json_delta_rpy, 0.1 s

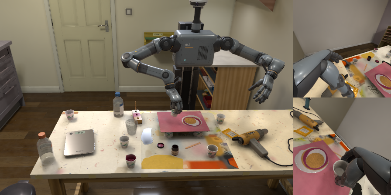R 488 -188 913, 1 4 -100, 96 29 2, 43, tips 17 16 123, 26 75 124, 6 75 124, -13 41 62. L 558 245 1054, -10 -61 -79, -99 16 1, 96, tips 17 13 122, 29 -106 123, 6 -107 125, -18 -107 121. Base. Camera 1731 -464 1683, -88 6 -48, 6 100 1

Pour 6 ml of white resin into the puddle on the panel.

{"right": {"position": {"x": 1.6, "y": 18.0, "z": -4.4}, "rotation": {"roll": -2.1, "pitch": -0.4, "yaw": 2.1}, "grip": 0.29}}
